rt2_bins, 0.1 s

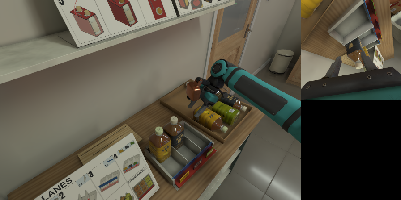R 530 -275 225, 37 38 -85, -71 70 1, 60. Camera 393 309 769, 43 -65 -63, -86 -50 -7

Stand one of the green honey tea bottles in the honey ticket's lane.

0 128 107 122 127 130 107 116
